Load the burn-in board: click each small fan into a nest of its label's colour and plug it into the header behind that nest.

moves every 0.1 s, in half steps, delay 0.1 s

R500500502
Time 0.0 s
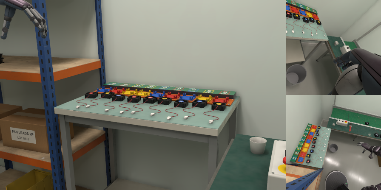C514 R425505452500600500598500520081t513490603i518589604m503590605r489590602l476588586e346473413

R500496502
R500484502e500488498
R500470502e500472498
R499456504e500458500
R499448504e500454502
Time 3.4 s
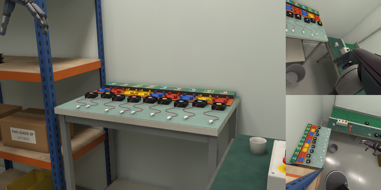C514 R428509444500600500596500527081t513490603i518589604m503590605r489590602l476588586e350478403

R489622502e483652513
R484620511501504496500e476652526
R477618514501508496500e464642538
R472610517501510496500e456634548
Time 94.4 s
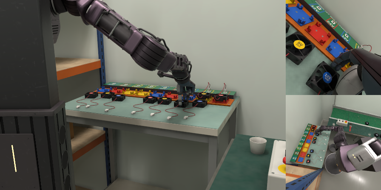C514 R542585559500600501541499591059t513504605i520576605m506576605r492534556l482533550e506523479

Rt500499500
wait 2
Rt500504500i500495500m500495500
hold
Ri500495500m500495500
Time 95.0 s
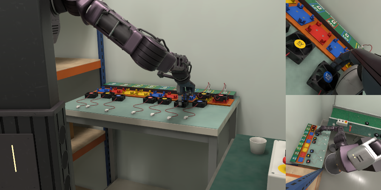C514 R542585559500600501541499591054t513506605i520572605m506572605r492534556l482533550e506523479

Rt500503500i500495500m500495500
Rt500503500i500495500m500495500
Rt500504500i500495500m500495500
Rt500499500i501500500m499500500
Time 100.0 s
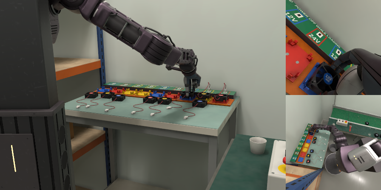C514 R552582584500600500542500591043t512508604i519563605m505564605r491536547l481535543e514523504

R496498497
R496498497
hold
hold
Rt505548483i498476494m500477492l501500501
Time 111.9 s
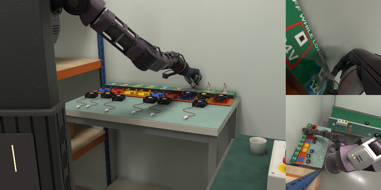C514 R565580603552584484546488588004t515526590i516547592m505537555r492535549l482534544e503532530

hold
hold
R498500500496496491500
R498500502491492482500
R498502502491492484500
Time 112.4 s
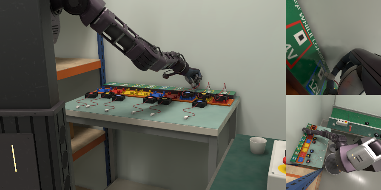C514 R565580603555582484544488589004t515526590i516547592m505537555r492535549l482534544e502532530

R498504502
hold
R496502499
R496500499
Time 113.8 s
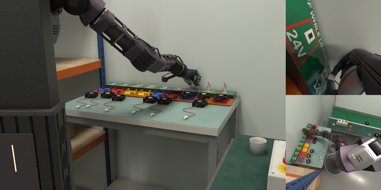C514 R564581604560578483541489591004t514526590i516547592m505537556r492535549l482534545e501533531

R493500503
R491500502
R489498504t501504498i501494497m500500499
R487498504r500501499l500500499
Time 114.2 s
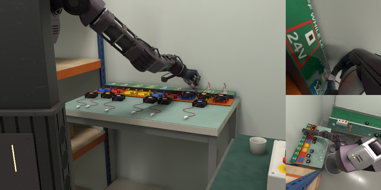C514 R564581604560578483541488591004t514526590i515547592m505537556r492535550l482534545e501533531

R487498504t501505497i501493496m500501498r500501498
R489500504t502506497i502492496l500500498
R489502504t502507497i502491495m500501498
Rl500501499
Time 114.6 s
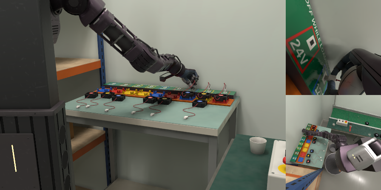C514 R562581605560578483541488591004t514526590i516547593m505538554r492536548l482535543e500534531

R496502499
Ri500492496r500500499
R498504500
hold
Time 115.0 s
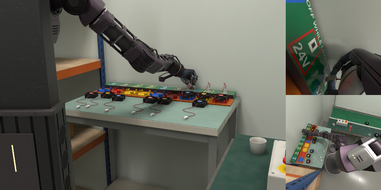C514 R561581605560578483541488591004t514526590i515547593m505538553r492536547l481535543e500534531

hold
R500500500498502500500
R498498500498504502500
R500498500
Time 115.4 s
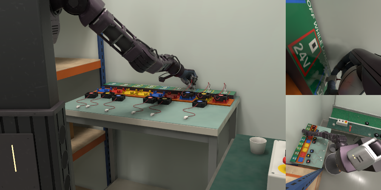C514 R561581605560578482542489590004t514526590i515547593m505538553r492536547l481535543e500534532

R502498498500502500500
R500500498t502506497
R500502500t502505498i502493496
R498504500t501503498i501495497
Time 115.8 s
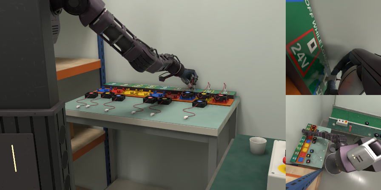C514 R561581605559579481543489590004t514526590i515547593m505538553r492536547l481535543e500534532

R498506500i501494497m500499501r500500501l501499501
Rt501504498
Rt501505498i501493496
Rt502506498i502492496m500500499r500500499
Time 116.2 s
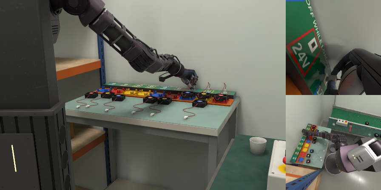C514 R561582605559578481543489590004t514526590i515548593m505537553r492536548l482535543e500534532

Rt502506497i502491495m500501499l500501499
hold
Rt502507497
Rt503514493i503484489m500500501r500500501l500499501
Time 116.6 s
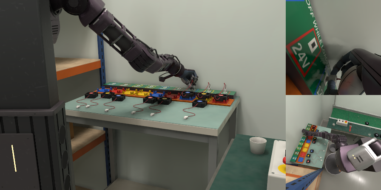C514 R562582605559579481543489590004t514526590i516547592m505538552r492536547l482535543e500534532

R498502500502500500500t504522487i505478482
R498502498504500501500t504524485i505476480l500500501
Rt505525484i506475479r500500499l500501500
R498504500
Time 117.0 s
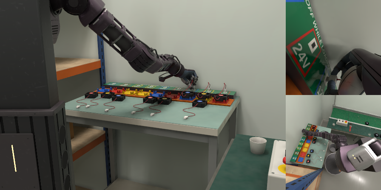C514 R561582605559579483543488590004t514527590i515547593m505538553r492536548l481535544e500534532

R498506500i506475478m500500499r500501499
R498510500502500498500
R498514500
R498518498502500498500
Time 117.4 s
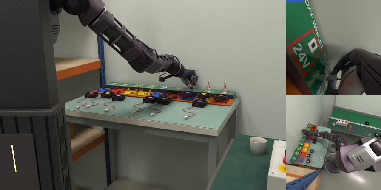C514 R561582605559579484543486589003t513527590i515548593m505538553r492536547l481535543e499534532

R498520498502500498500
R498520498
R498518500502500500500
R498516500
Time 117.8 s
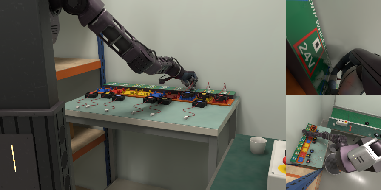C514 R561583605560579485543484589003t513527590i515548593m505538552r492536547l481535543e499535532

hold
R498512500
R498506500
R498504500
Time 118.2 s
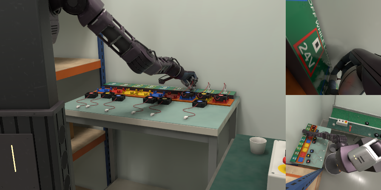C514 R561583605560579486543484589003t513527590i515548593m505538552r492536547l481535543e499535531

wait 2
R498502500t503517490i504482487
R500500498t501504498i501495497
R500498498t500498500i500501500
R500498498498502500500t500496500i500504500
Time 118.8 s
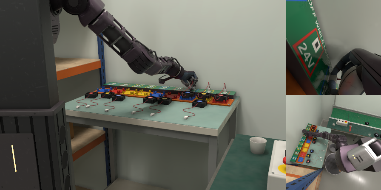C514 R561583605560579486543484589003t513527590i515548593m505538552r492536547l481535543e499535531

R498496498t500493501i499508500m500500501r500500501l500500501
R498492500t501495501i499507499m500499504r500498503l500499503
R498480500t501498500i499503498m500498506r500497504l501498504
R496466499t501503500i500500499m500499506r500499504
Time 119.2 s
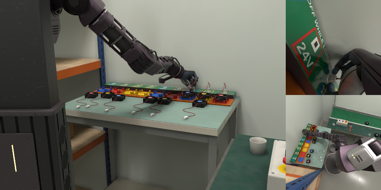C514 R561582605559579484543485589013t514521591i515555592m505537555r492535549l481535545e500535531

R486454499502498502500m500500505r500500503
R476452499501500506500m500500504r500500502l500500501
R475456495505500517500i500499500r500500502l500500501
R479464492507498528500l500500501
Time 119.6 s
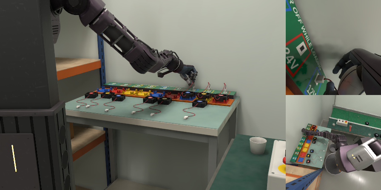C514 R558574605557581485544485589009t514524591i515555592m505536561r492534553l482534548e502534526

R482470486509498535500r500500502l500500501
R479472482509498536500l500500501
R472472478509498536500
R466474477509498536500l501499501e522482464
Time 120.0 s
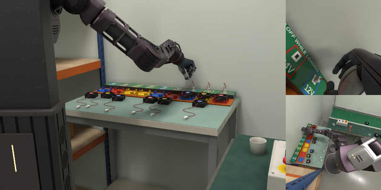C514 R554568602537593491545491589008t514524591i515554592m505536562r492534555l482533549e507530520

R457476471509498536500
R446478463509498536500
R432482454507498534500
R419488447506498530500
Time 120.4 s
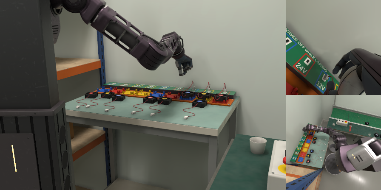C514 R544564596513599498545496589008t514524591i515554592m505536562r492534555l482533550e509529511

R410496443504500519500
R408504443502500511500e484510427
R408510443e486502428
R409518445e490494431
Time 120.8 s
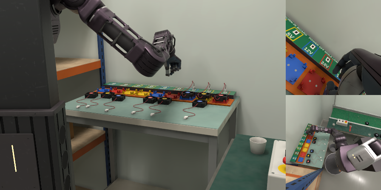C514 R527563585501600500545499589008t514524591i515554592m505536562r492534555l482533550e506532496

R415526448e480502439
R424530454
R442528466
R458524477
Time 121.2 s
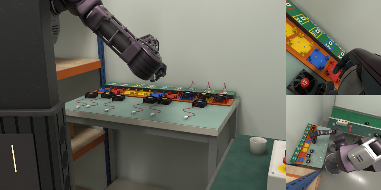C514 R511568574501600500545499589008t514524591i515554592m505536562r492534555l482533550e500533486

R478516489
hold
hold
hold
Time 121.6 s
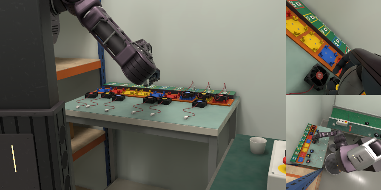C514 R507571572501600500545500589008t514524591i515554592m505536562r492534555l482533550e498535484

hold
hold
hold
R500500502
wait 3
Rt500500501i500501502m500500501
Rt500494507i499508509m499501510
Rt500482513i500521513m499510528
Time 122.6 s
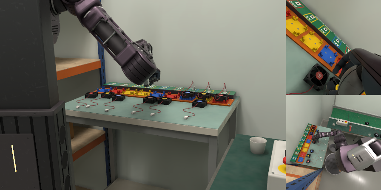C514 R507571572501600500545500589011t514523593i514557596m505536565r492534555l482533550e499535484

Rt500472512i504529510m499535539
Rt500473505i505522503m500546531
Rt498483499m501541514
Rt498492498i503504499m501524502
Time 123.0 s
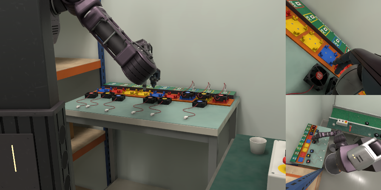C514 R507571572501600500545500589076t514493604i518584606m505579606r492534555l482533550e499535484

hold
hold
Ri500502499
R500502502t500510502i500491501m500492500
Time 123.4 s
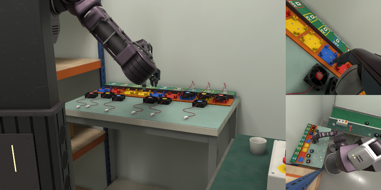C514 R507571572501600500545500589081t512490603i520588605m505589605r492534555l482533550e499535484

R501510506i500488501m500488500
R502520511m500488500
R503530515t500505500m500495500
R507538518i500501499m500497500
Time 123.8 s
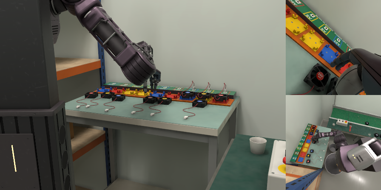C514 R508574574501600500545500589064t512500605i520576606m505577605r492534555l482533550e498536486

R509540518t500503500i500500499m500499500
R507538518t500502500i500499500m500497500
R504532513t501500500m500499500
R502526511t500505500i500497500m500497500
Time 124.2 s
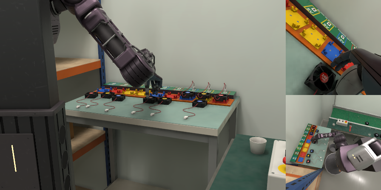C514 R509582577500600500545500589060t513503605i520575606m505575605r492534555l482533550e496538489

R501518504t500501500i500500499m500501500
R500510502i500501500
Rt500498500
hold
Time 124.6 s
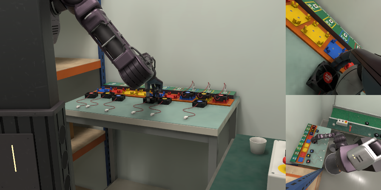C514 R510585578501600500545500589060t513503605i520576606m505575605r492534555l482533550e496539489

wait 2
Rt500504500i500496500m500495500
hold
Ri500496500m500495500
Rt500503500i500496500m500495500
Rt500503500i500496500m500495500
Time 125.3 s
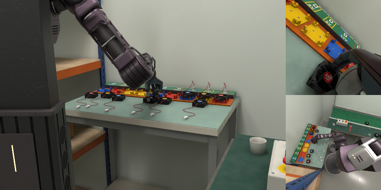C514 R510585578501600500545500589052t513507605i520571606m505570605r492534555l482533550e496539489

Rt500503500i500495500m500495500
Rt500499500i500495500m500500499
Ri500495500m500501500
Rt500506500i500499500m500497500
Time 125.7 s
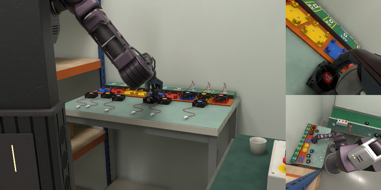C514 R510585578501600500545500589048t513506605i520567606m505568605r492534555l482533550e496539489

Rt501516499i499496499m500492499r500500498l500500498
Rt501522497i499491498m500489497
Rr500500498
R498496502t501521497i499490499m500489498r500500498l501500498
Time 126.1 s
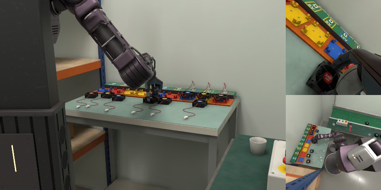C514 R510585578501600500545500589045t513509605i520566605m505566605r492534553l482533548e496539489

R498486500m500489498r500500498
R496468497r500500498l501500498
R493448496
R483436503r500500498l500500498
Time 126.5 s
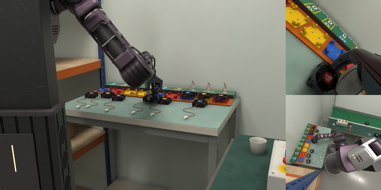C514 R509581577501600500545500589045t513509605i520566605m505566605r492534551l483533546e497538489

R459444520500498502500
R458460534r499500498
R507482538500498500500
R563496531
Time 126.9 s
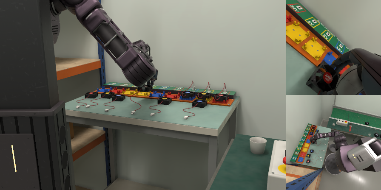C514 R503571582500600500544500590045t513509605i520566605m505566605r492534549l483533544e499538495

R596502521500498500500r500501499l500501499
R601500516
R598500518500498498500
R590506520
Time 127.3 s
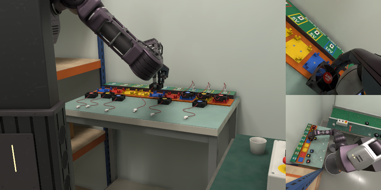C514 R522571586500600500543500590045t513509605i520566605m505566605r492534548l482534544e506532499

R571522524
R544534523r500501499l500501499
R522534515
R505526505
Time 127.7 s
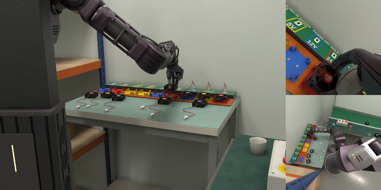C514 R535576591500600500543500590045t513509605i520566605m505566605r492535548l482534543e508530505

hold
R496504499
hold
hold
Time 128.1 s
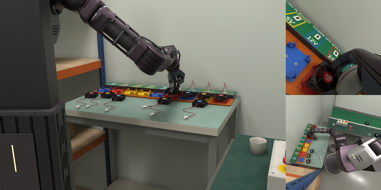C514 R535579591501600500543500590045t513509605i520566605m505566605r492535547l482535543e507531505

R500502502500498500500
R500504502t502533492i499484497m499483495l500500501
R500506502t504546483i498477494m499477491
R498508502t504546482
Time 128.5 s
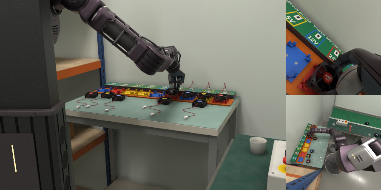C514 R535580591500600500542500591044t513509605i520566605m505566605r492535547l482535543e507531506

R498512500t505547481i498475493m499475490r500501500l500501500
R498514500
R498520500
R500524502
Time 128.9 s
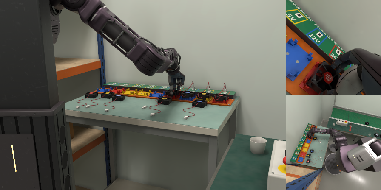C514 R535581591501600501542499591043t513509605i520565605m504565605r492536547l481535543e507532506

R498532500
R498538500
R500538500
hold
